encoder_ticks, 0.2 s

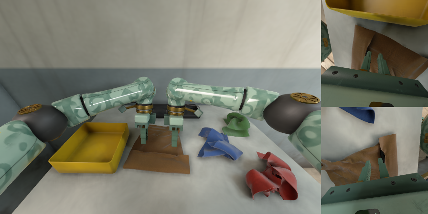R joints 114 15 -98 76 153 -115 13, 529 -56 889, -31 2 -95, -95 8 31, 22. L joints 107 14 -88 71 154 -132 13, 540 68 889, -33 3 -94, 94 -7 -33, 20. Torso joints 188. Base. Head 0 32. Camera 226 0 1242, 85 0 -52, 0 -100 0
3340,2221,932,2910,3793,737,2193,22,3263,2203,1052,2851,3799,546,2199,20,188,0,0,2048,2048,2407

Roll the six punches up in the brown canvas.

3348,2219,944,2902,3727,754,2180,22,3264,2197,1081,2841,3721,563,2170,25,188,0,0,2048,2046,2407
